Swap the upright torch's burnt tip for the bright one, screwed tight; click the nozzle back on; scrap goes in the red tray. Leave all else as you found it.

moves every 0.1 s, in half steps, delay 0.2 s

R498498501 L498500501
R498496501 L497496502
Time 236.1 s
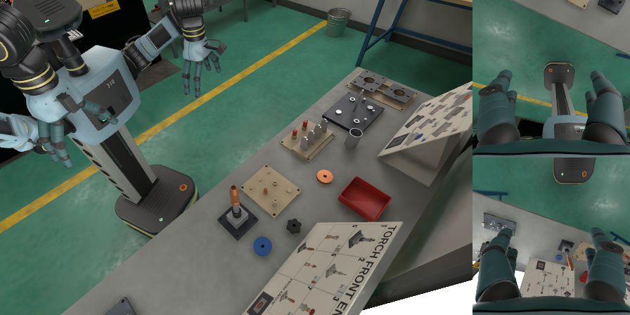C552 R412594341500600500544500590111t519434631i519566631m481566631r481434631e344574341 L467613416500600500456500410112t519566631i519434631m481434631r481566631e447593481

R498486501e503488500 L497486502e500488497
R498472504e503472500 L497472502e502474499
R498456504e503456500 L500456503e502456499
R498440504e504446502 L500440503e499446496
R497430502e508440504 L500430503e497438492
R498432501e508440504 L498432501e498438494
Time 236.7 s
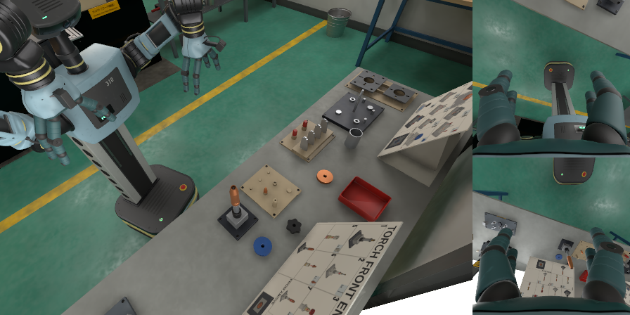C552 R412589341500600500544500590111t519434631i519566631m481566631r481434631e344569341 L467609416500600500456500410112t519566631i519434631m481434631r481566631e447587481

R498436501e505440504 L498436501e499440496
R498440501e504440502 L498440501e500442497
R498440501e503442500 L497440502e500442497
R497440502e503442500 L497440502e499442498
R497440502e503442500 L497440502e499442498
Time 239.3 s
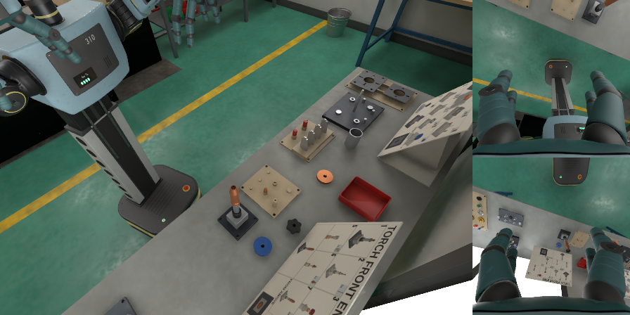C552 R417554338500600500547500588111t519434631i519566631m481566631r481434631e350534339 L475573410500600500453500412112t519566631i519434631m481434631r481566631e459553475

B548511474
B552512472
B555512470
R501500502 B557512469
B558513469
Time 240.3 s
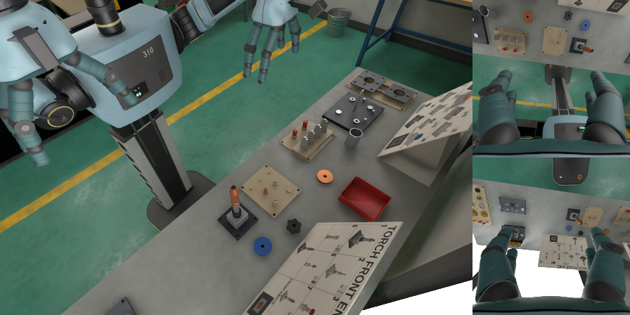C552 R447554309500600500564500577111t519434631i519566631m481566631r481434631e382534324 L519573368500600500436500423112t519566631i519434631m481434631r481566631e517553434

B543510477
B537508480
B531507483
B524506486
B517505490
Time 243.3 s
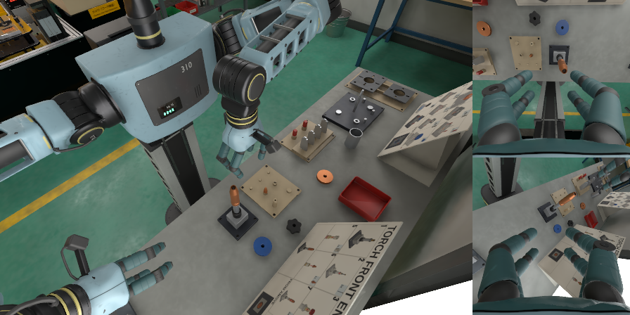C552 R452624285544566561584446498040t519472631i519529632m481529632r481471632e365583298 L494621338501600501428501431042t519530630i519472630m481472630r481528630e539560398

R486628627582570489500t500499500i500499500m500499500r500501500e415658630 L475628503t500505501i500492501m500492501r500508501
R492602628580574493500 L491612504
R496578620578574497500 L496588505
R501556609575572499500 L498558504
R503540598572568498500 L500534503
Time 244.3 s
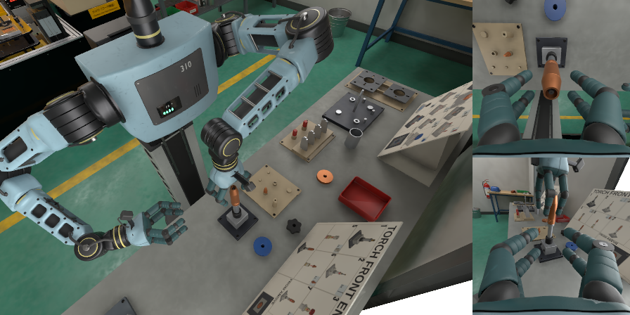C552 R451657323596503529529494405036t519474631i519526631m481526631r481474631e343619347 L486651338500600500428500431055t519536631i519464631m481464631r481536631e537571389

hold
L500500503
hold
hold
hold
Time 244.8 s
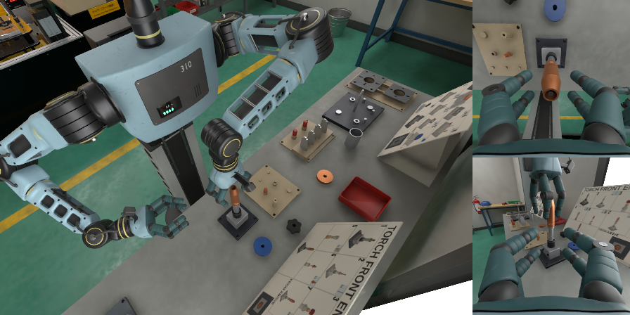C552 R451657325597500524524500403036t519474631i519526631m481526631r481474631e343619349 L486651338500600500428500431055t519536631i519464631m481464631r481536631e537571389

hold
R501498504
R499498506 L499498506
hold
hold
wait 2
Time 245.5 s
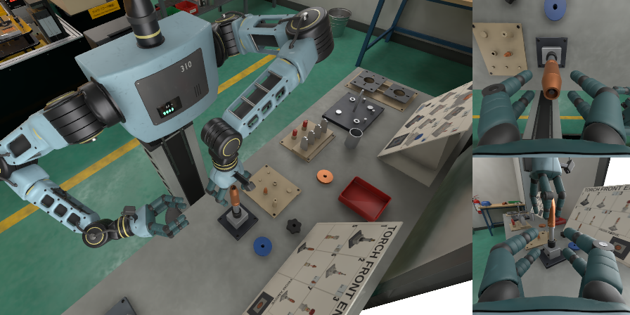C552 R451657325597500524524500403036t519474631i519526631m481526631r481474631e343619349 L486651338500600500428500431055t519536631i519464631m481464631r481536631e537571389

L500496503t500495500i500505500m500505500r500495500
L499494506t500489500i500511500m500511500r500489500
L497494507t500488500i500512500m500512500r500488500
Lt500488500i500512500m500512500r500488500
Lt500488500i500512500m500512500r500488500
Lt500489500i500512500m500512500r500488500
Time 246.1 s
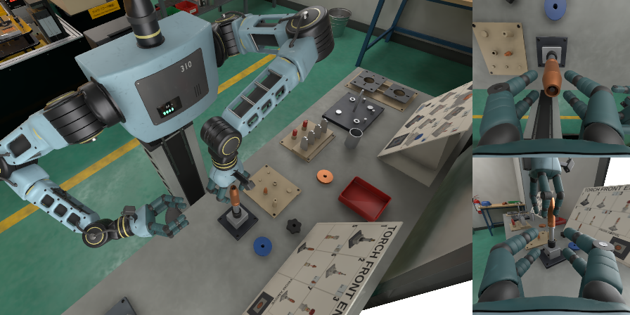C552 R451657325597500524524500403036t519474631i519526631m481526631r481474631e343619349 L486650338500600500428500431032t519524631i519475631m481475631r481525631e537570390

Lt500497499i500505499m500505499r500495499
Lt500489494i500517492m500516492r500484492
Lt500478488i500532480m500529482r500471482
L502496503t500472484i500539473m500534476r500466476
L501486502t500473486i500537476m500524483r500476483
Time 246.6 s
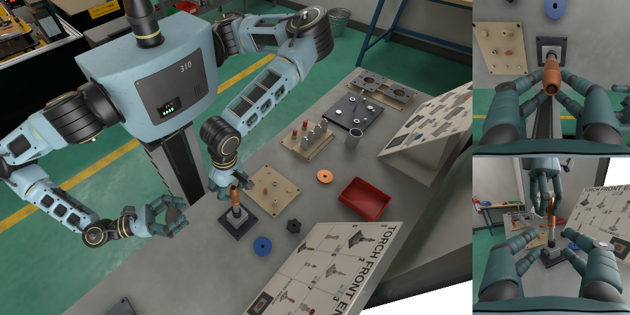C552 R451657325597500524524500403036t519474631i519526631m481526631r481474631e343619349 L486650339500600500428500431019t519518630i519483630m481494626r481506626e537570390

L501472502t500471485i500539474m500526482r500474482
L501446502
R503500505 L501418504
R516504509 L500384503
R530510511 L506360501e495442531
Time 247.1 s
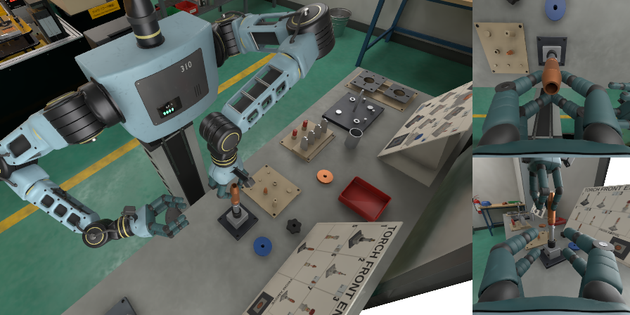C552 R452657325597500524524500403036t519474631i519526631m481526631r481474631e343619349 L486644338500600500428500431017t518517630i519484630m481495626r481505626e538568391

R542514515 L536362489
R547516516 L573384476
R550518516 L613424460
R551518518 L641468450
R550518516 L641524450
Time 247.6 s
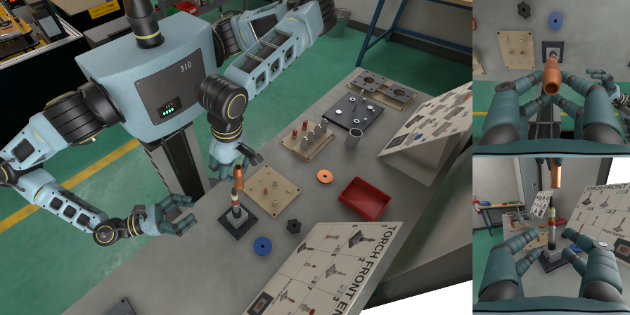C552 R459659327597500524524500403036t519474631i519526631m481526631r481474631e346624346 L494621335500600500428500431017t518517630i519484630m481495626r481505626e539560397

R546516517 L626574456
R532510512 L588622473
L551652486e517566486
L522670497e511570480
R501500504 L507678500e503576473
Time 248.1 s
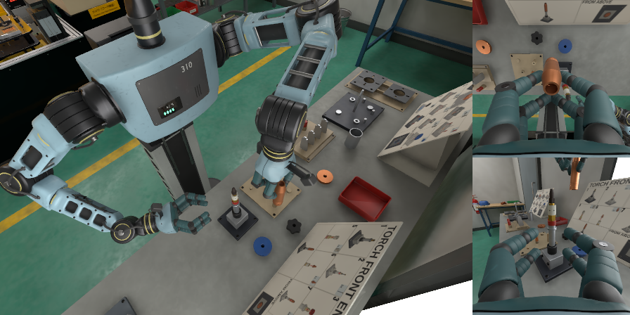C552 R467662329597500524524500403036t519474631i519526631m481526631r481474631e350630344 L516634327499600501428500430017t518517630i519484630m481495626r481505626e544570397

L501678502e499580474
L498672504e494580475
L499644506
L497612507
L496572505
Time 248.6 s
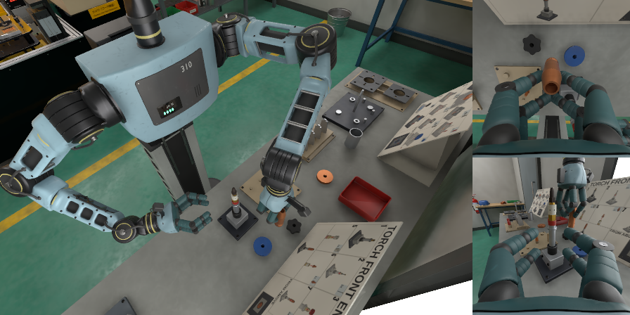C552 R467662330597500524524500403036t519474631i519526631m481526631r481474631e350630343 L517667326500600501428501431017t518517630i519484630m481495626r481505626e543584392

L496542505
hold
L500508503
hold
hold
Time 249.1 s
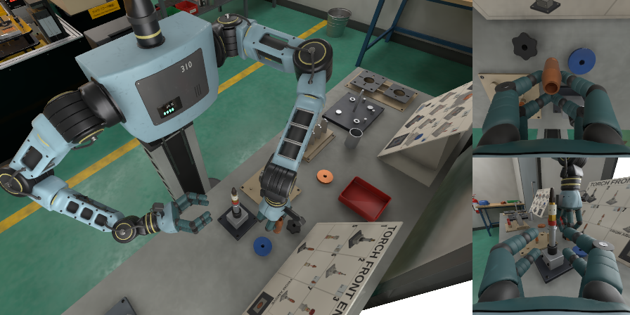C552 R467662330597500524524500403036t519474631i519526631m481526631r481474631e350630343 L517676327500600500428500431017t518517630i519484630m481495626r481505626e543589391

hold
L498512504499500498500
L496526505
L495534506498500497500
L495534506
L496530505
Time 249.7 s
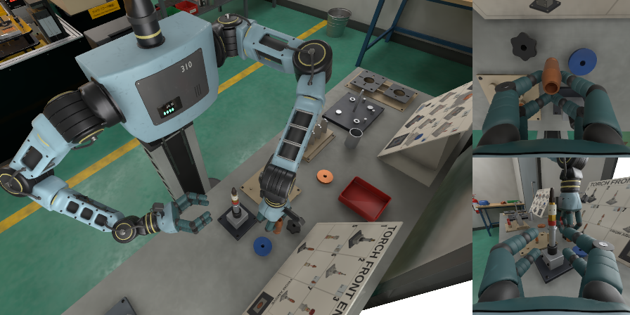C552 R467662330597500524524500403036t519474631i519526631m481526631r481474631e350630343 L516679327500600500428500431017t518517630i519484630m481495626r481505626e542591391

L498524504499500498500
hold
L501508504t500479490i500532482m500520487r500480487
Lt500492497i500512495m500507496r500493496
Lt500501500i500499500m500499500r500501500
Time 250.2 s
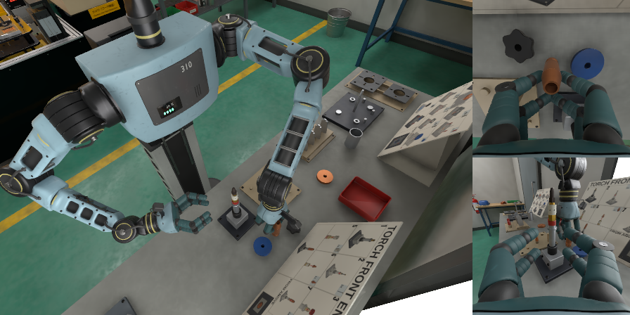C552 R467662330597500524524500403036t519474631i519526631m481526631r481474631e350630343 L516684327502600499428501431017t518517630i519484630m481495626r481505626e541593390

Lt500503500i500497500m500497500r500503500
Lt500505500i500495500m500496500r500504500
Lt500512500i500488500m500483503r500517503
Lt500513501m500481504r500519504
Lt500507501i500493501m500483504r500517504
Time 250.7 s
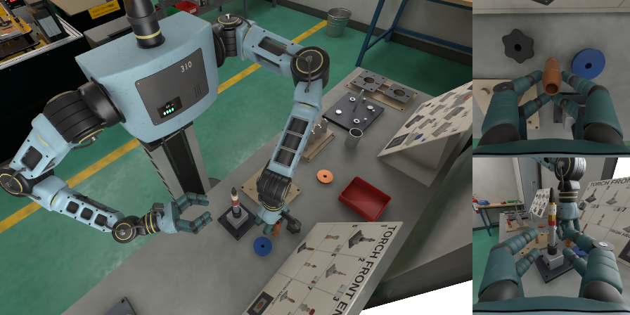C552 R467662330597500524524500403036t519474631i519526631m481526631r481474631e350630343 L516684327502600499428501431026t518522630i519479630m481491626r481509626e541593390

Lt500501500m500490502r500511502
Lt500498500m500494501
R502498503 L500494500
R515498507 L501476502
R531498510e517520496 L501448502500504500500t500496501i500505500m500504501r500496501
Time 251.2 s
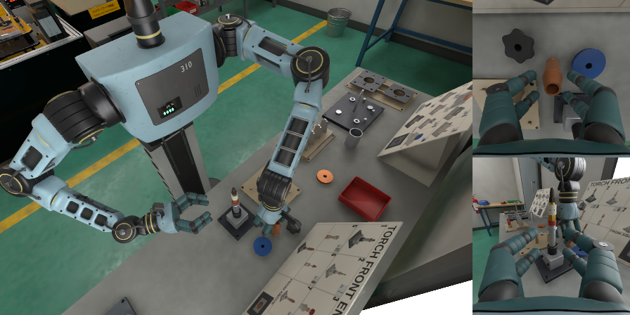C552 R467662330597500524524500403036t519474631i519526631m481526631r481474631e350630343 L516684327502600499428501431044t518530631i519470631m481472631r481528630e541593390

R544500513 L502410503500518500500
R550500516 L505376507501538502500t500495500i500505500
R553500517 L510352510503574500500t500494500i500506500m500505500r500495500
R553498517 L515340511503606500500t500495499i500506499m500506499r500494499
R555498515 L517334510503630500500t500486496i500521493m500521493r500479493
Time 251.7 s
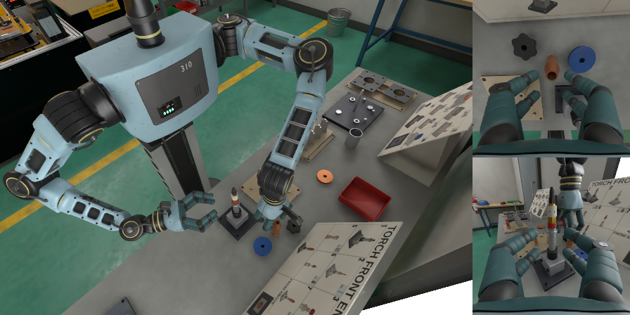C552 R474662331597500524524500403036t519474631i519526631m481526631r481474631e354635342 L517671327502600499421501439034t518525631i519475631m481475631r481525631e544584394

R553498517 L513338508504642502500t500494498i500509497m500510497r500490497
R553500517 L494354512504648502500t500502501i500497501m500497501r500503501
R547500516 L470380516504652502500e496458512
R534500510 L434416524503652500500
L402448531503650500500
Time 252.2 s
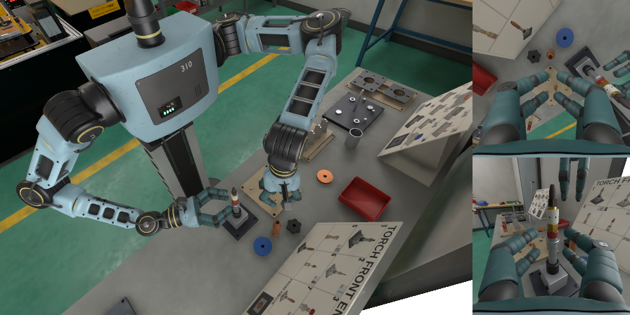C552 R484662334597500524524500403036t519474631i519526631m481526631r481474631e361640338 L518641329501600499402501520017t518518630i519485629m481485629r481515629e546574400

L381478536502642499500
L379500536501630502500
R500498503 L403532529501598502500
L435558519501564502500
L466570511501534502500
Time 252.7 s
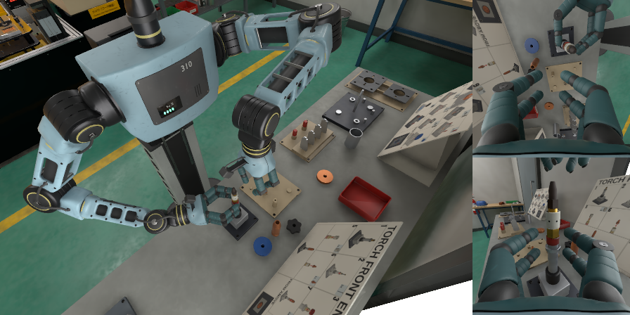C552 R487662335597500524524500403036t519474631i519526631m481526631r481474631e362641337 L500633334501600500458501591025t518521631i519479631m481479631r481521631e544572396

L483568507e494524485
L493548505e497514492
L498530504e500512497
Le503508500
hold
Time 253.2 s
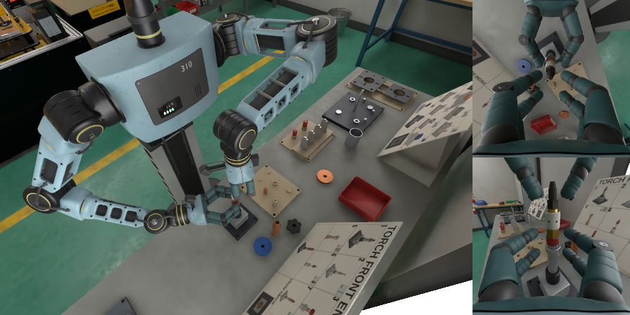C552 R488662335597500524524500403036t519474631i519526631m481526631r481474631e362641337 L494645336500600501478499598026t518521631i519479631m481479631r481521631e542577393

hold
hold
L500500503
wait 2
R500500500500504500500t500512500i500488500m500488500r500512500 L500500503500506500500t500495500i500505500m500505500r500495500
R502500499500508500500t500505500i500495500m500495500r500505500 L500502500500510500500
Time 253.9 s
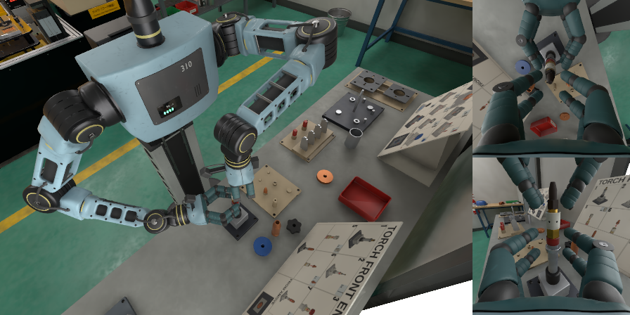C552 R488662335597500524524500403036t519474631i519526631m481526631r481474631e362641337 L494646336500600500478500598026t518521631i519479631m481479631r481521631e543577393

Rt500506500i500494500m500494500r500506500 Lt500495500i500505500m500505500r500495500
Rt500506500i500494500m500494500r500506500 Lt500495500i500505500m500505500r500495500
Rt500505500 Lt500495500i500505500m500505500r500495500
Rt500506500i500494500m500494500r500506500 Lt500495500i500505500m500505500r500495500
Rt500501500i500494500m500497500r500506500 Lt500495500i500499500m500505500r500495500
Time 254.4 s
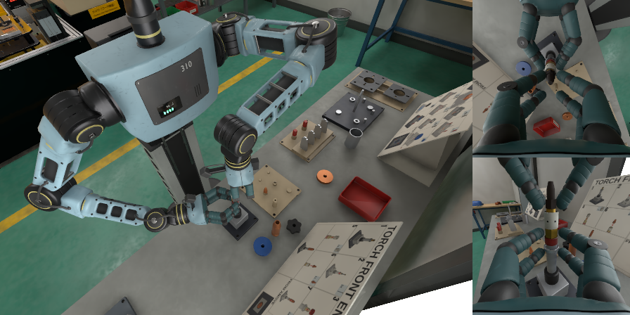C552 R488662334598500521521500402016t519484631i519516631m481517631r481484631e362641338 L494646336500600501482499598012t518513631i519486631m481486631r481514631e543578393

Rt500506498i500491497m500491497r500509497 Lt500500499i500499500m500505500r500495500
Rt500517492i500475487m500474487r500525487 Lt500500499m500505500r500495500
Rt500527485i500462474m500461474r500538474 Lm500505500r500495500
Rt500528483i500459470m500459470r500541470 Lt500499500i500502499m500501500r500499500
Ri500460470 Lt500488495i500519492m500516492r500485492
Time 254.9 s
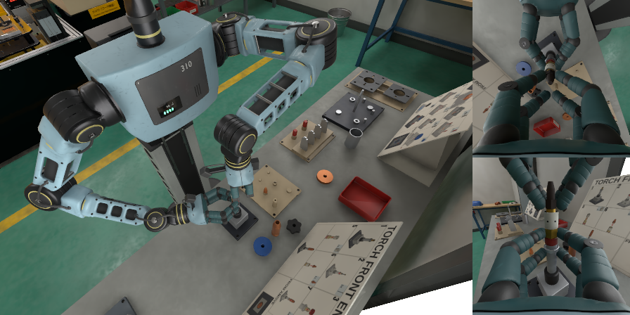C552 R488662334598500521521500402010t519487630i519513631m481514631r481487631e362641338 L494646336500600501482499598012t518513631i519485632m481493631r481507631e543578393

Lt500478488i500533480m500530479r500471479
Lt500472482i500541470m500537468r500463468
L498498504499490498500t500473483m500536469r500464470
L499496506499480498500m500536470
L497496507500466500500t500474484
L497496509500452500500
L494496512498432501500
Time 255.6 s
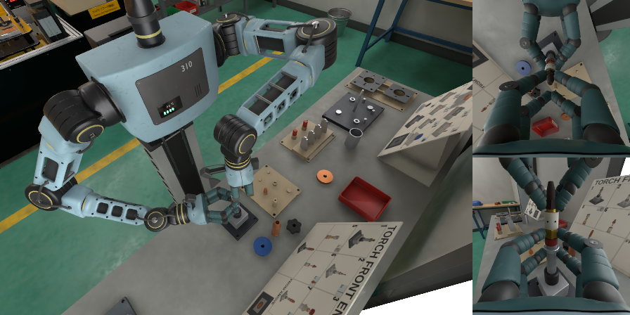C552 R488662334598500521521500402010t519487630i519513631m481514631r481487631e362641339 L494647336500600500477500597006t518510630i519488631m481495630r481505629e543578393

L493496515498412501500
L487496516498386501500e498482504
L484496516500364500500e493476500
L479496515500348500500
L476496512500340500500
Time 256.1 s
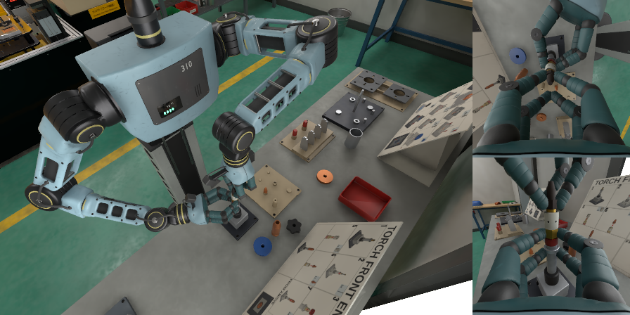C552 R488662334598500521521500402010t519487630i519513631m481514631r481487631e362642338 L493647338500600500438500578006t517510630i519488631m481495630r481505629e543576393

L476496507500338500500
L475496503500336500500
L476496497498336501500
L477496492498334501500e477474484
L482496488498334501500e474472484
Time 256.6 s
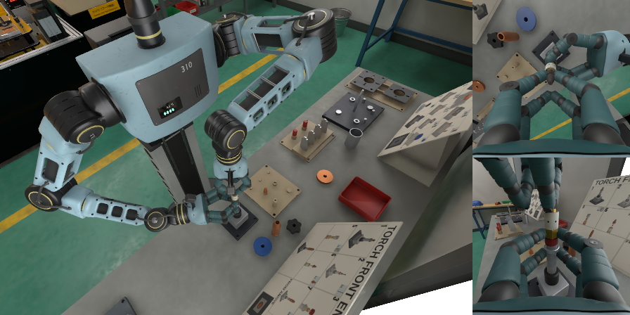C552 R488662334598500521521500402010t519487630i519513631m481514631r481487631e362642338 L488646339500600500403500476006t518510630i519488630m481495630r481505629e539572391

L484496484500334500500
Rt500526485r500540470 L490496482500336500500
L493496480500336500500
L501496480500336500500
L506496481499334498500
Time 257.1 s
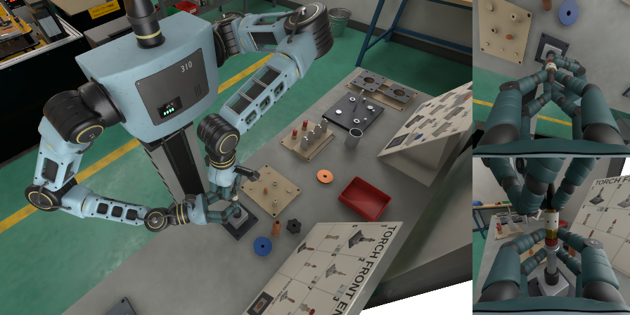C552 R488662334598500521521500402010t519487630i519513631m481514631r481487631e362642338 L485646336500600500476500403006t518510630i519488630m481495630r481505629e534567388

L510496483499334498500e477472494
L514496485499334498500e476468497
L518496490500336500500e478468500
L521496495500336500500e480468502
L522496500500336500500e480466507
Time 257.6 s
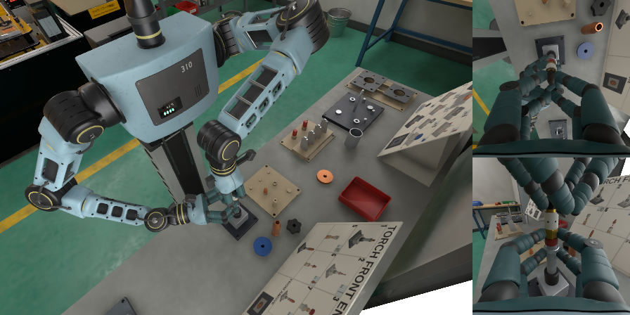C552 R488662334598500521521500402010t519487630i519513631m481514631r481487631e362642339 L486646331500600500575500434006t518510630i519488630m481495630r481505629e530562387

L522496504500340500500e481466508
L520496508500358500500e483468507
L514498510500394500500t501480489i499531480m500529479r500471480
L502498506500472500500t500493497i500512495m500511495r500489495
L490498502502552499500t500501500i500499500m500499500r500501500
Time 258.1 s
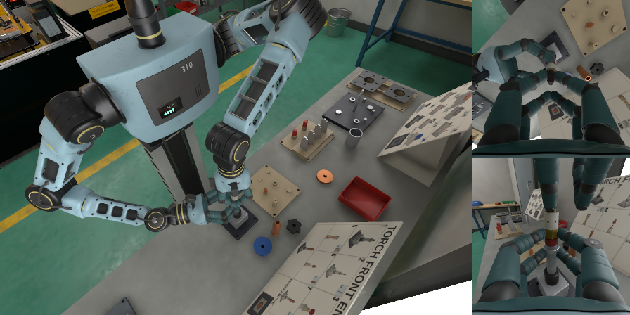C552 R488662334598500521521500402010t519487630i519513631m481514631r481487631e362642339 L491646330500600500595500531006t518510630i519488630m481495630r481505629e527556388

L478498500502614499500t500503500i500497500m500497500r500503500
L475498503502644499500t500505500i500495500m500495500r500505500
L473498507500656500500t500511500i500490500m500487500r500513500
L475498510500658500500t501512500i500492500m500487500r500513500
Rt500525486i500460469r500540469 L479500515500660500500t501507500i500496500r500510500
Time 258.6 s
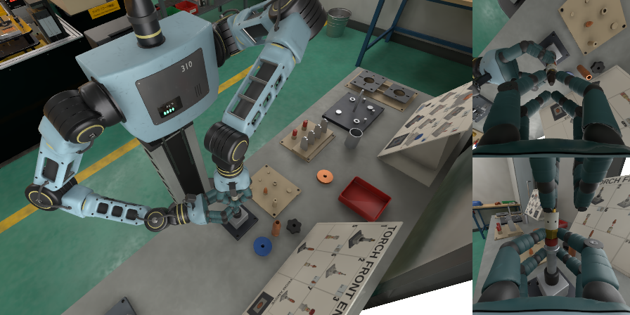C552 R488662334598500521521500402010t519487630i519513631m481514631r481487631e362642339 L488646330500600500599500489016t518516630i519484631m481491630r481509630e529560387

L482500520500660500500t501500500i500499500m500494500
L486500522500660500500t500497501r500503501
L488500525500660500500
L494498526500660500500
L499498527500660500500e524520513
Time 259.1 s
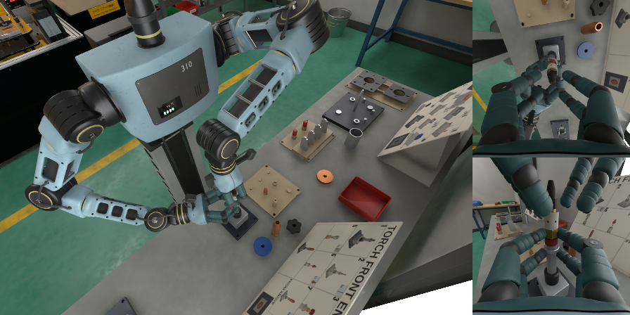C552 R488662334598500521521500402010t519487630i519513631m481514631r481487631e362642339 L485646333500600500539500408028t519523631i519478631m481479631r481521631e533565387

L504500527500658500500e523518516
L510500525500658500500
L515500521500658500500
L518498519500660500500
L522498514500660500500
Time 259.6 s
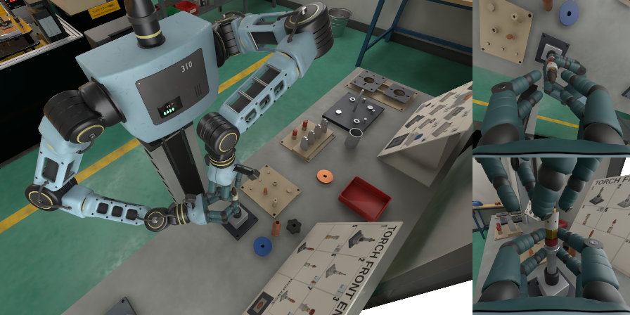C552 R488662334598500521521500402010t519487630i519513631m481514631r481487631e362642338 L485646338500600500439500421028t519522631i519478631m481478631r481522631e537569390

L523500508500660500500
L525500504500660500500e516516513
L523500498500660500500e514518510
L523498494500660500500e509514506
L519498489500660500500
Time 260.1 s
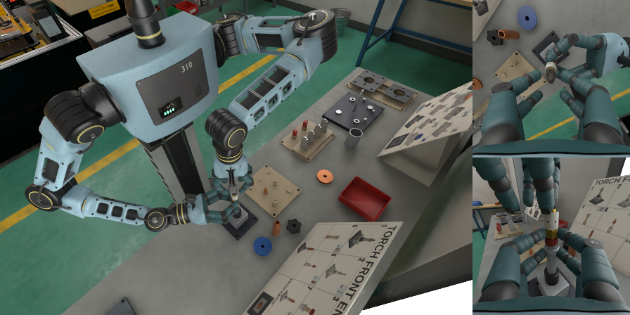C552 R488662334598500521521500402010t519487630i519513631m481514631r481487631e362642338 L490646339500600500401500515028t519522631i519478631m481478631r481522631e542574393

L516500484500660500500
L513500481499656498500t500494500i500505500m500504501r500495500
L509500481499636498500
L504500485500610500500t500494500m500504500r500495500
L501498492500572500500t500494500i500505500m500505500r500495500
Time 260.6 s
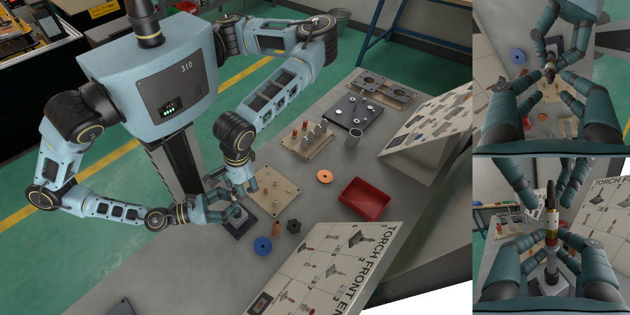C552 R488662334598500521521500402010t519487630i519513631m481514631r481487631e362642338 L493646337500600500464500593023t519519631i519480631m481480631r481520631e543578393

L499500496500540500500t500494500i500505500m500506500r500495500
Lr500495500
L498498501t500499500i500499500m500505500r500495500
Rt500525487m500459470 Lt500493497i500509497m500508497r500492497
Lt500484491i500524488m500522488r500478488
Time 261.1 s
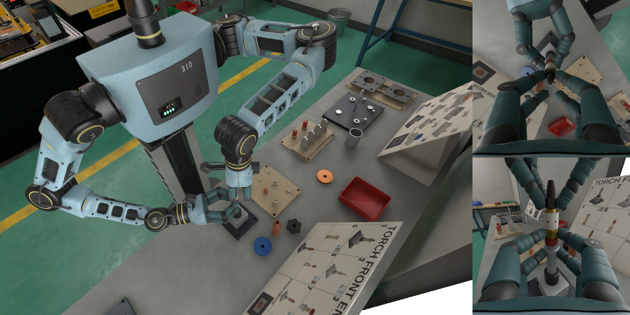C552 R488662334598500521521500402010t519487630i519513631m481514631r481487631e362642338 L494646335500600500503500600011t519512632i519485631m481487631r481513631e542579392

Lt500477487i500534480m500529481r500471481
Lt500480489i500530483m500522486r500478486
Lt500481490
L496496501
hold
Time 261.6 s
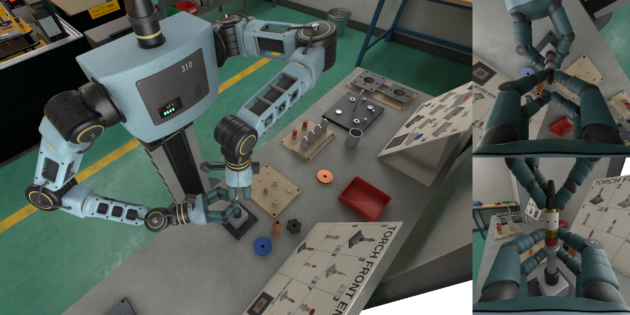C552 R488662334598500521521500402010t519487630i519513631m481514631r481487631e362642338 L494646335500600500504500600007t518510630i519487631m481495628r481505628e542579392

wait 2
L496496508500452500500
L494496516500406500500
L490496521500366500500e504482509
L486498522498348501500e500478507
L482498520498342501500e499478506
L480498517500340500500e492476499
